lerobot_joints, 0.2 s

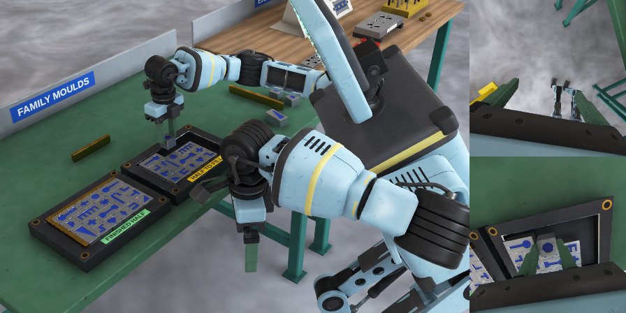R joints 116 47 -70 83 -96 105 79, 586 -337 94, 0 0 -100, -70 -71 0, 35. L joints 7 130 47 104 128 -94 40, 443 315 275, 0 0 -100, 0 -100 0, 110. Torso joints 327. Base. Camera 552 1071 997, -9 -81 -57, -99 12 0
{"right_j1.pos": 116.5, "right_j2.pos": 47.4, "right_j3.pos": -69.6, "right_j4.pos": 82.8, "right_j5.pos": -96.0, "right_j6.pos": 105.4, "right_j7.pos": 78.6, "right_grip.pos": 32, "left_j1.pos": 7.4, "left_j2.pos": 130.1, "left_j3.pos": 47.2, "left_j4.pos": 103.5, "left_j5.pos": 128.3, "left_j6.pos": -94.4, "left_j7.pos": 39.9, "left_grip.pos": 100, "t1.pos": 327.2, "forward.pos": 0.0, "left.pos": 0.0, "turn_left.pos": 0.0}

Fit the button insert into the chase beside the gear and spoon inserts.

{"right_j1.pos": 116.3, "right_j2.pos": 47.5, "right_j3.pos": -69.6, "right_j4.pos": 82.8, "right_j5.pos": -96.1, "right_j6.pos": 105.2, "right_j7.pos": 78.5, "right_grip.pos": 23, "left_j1.pos": 7.5, "left_j2.pos": 130.0, "left_j3.pos": 47.2, "left_j4.pos": 103.6, "left_j5.pos": 128.3, "left_j6.pos": -94.4, "left_j7.pos": 39.9, "left_grip.pos": 100, "t1.pos": 327.2, "forward.pos": 0.1, "left.pos": -0.3, "turn_left.pos": 0.0}
